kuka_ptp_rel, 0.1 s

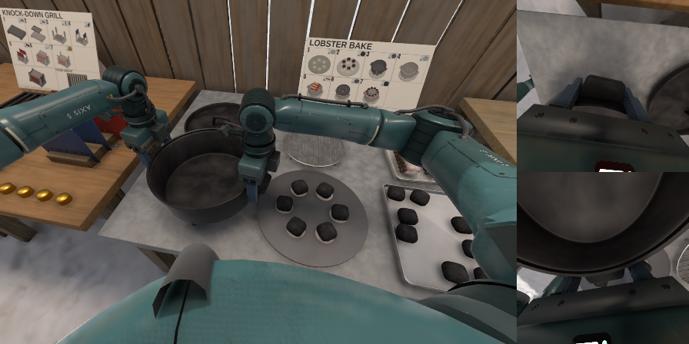R joints 70 32 -77 106 75 -97 15, 422 -100 102, -2 -1 -100, 83 -55 -1, 72. L joints 82 21 -88 64 -96 87 -81, 579 137 104, -1 0 -100, 83 -55 -1, 72. Torso joints 320. Base. Camera 108 -19 524, 64 -16 -75, -25 -97 0

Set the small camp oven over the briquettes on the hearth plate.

R: PTP_REL {A1 0.49, A2 -0.07, A3 0.42, A4 0.04, A5 0.59, A6 -0.58, A7 0.08}
R: GRIP(40.3)
L: PTP_REL {A1 0.51, A2 0.05, A3 0.21, A4 0.08, A5 0.29, A6 0.57, A7 0.00}
L: GRIP(40.4)
